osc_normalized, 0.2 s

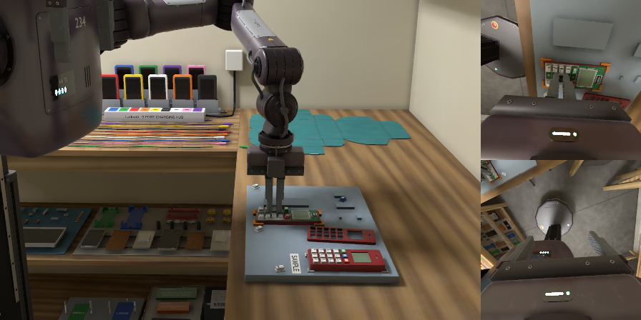R 230 -105 401, 0 0 -100, 0 -100 0, 110. L 433 228 45, -1 0 -100, 96 26 -1, 8. Base. Camera 697 -893 530, -27 91 -32, 96 29 0

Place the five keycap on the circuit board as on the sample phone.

[0.000, 0.000, 0.000, 0.000, 0.000, 0.000, -1.00, 0.000, -0.003, -0.012, 0.004, -0.012, 0.000, 0.59, 0.000, 0.000, 0.000]
